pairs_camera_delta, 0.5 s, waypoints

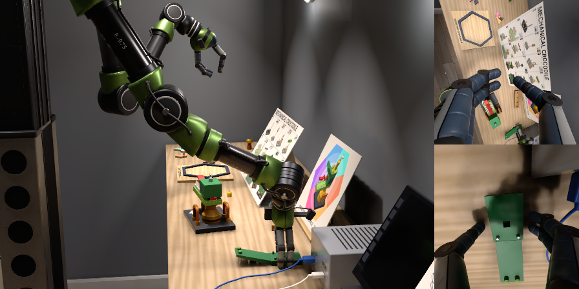R 170 291 1533, 1 97 22, 6 22 -97, 73, tips 0 -45 146, 12 45 147, -12 45 147. L -10 -257 2016, 33 83 46, 94 -24 -25, 20, tips 0 19 146, 12 -18 146, -12 -17 147. Base. Camera 650, -1 -97 -23

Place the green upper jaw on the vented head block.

R: position x=+0 y=+0 z=+0 rotation rx=-0.1 ry=+0.7 rz=-0.4 grip=-31 thumb thumb_x=+0 thumb_y=+18 thumb_z=+0 index index_x=+0 index_y=-17 index_z=+0 middle middle_x=+0 middle_y=-18 middle_z=+0 | L: position x=+0 y=+0 z=+0 rotation rx=+0.1 ry=+0.0 rz=-0.1 grip=-1 thumb thumb_x=+0 thumb_y=+0 thumb_z=+0 index index_x=+0 index_y=-1 index_z=+0 middle middle_x=+0 middle_y=+0 middle_z=+0 | base forward=+0 left=+0 turn_left=+0.0
